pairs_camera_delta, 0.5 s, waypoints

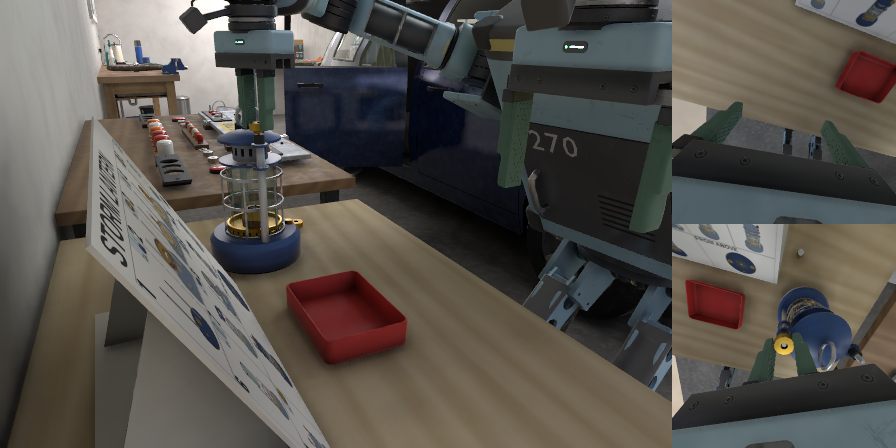R -113 -149 686, 0 93 36, -79 -22 57, 25. L 185 -27 375, 0 93 36, -48 -32 82, 110. Base. Camera 349, 0 -93 -36

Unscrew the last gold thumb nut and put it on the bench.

R: position x=+1 y=-1 z=+1 rotation rx=-0.3 ry=-60.5 rz=-24.1 grip=-25 | L: position x=+0 y=+0 z=+0 | base forward=+0 left=+0 turn_left=+0.0
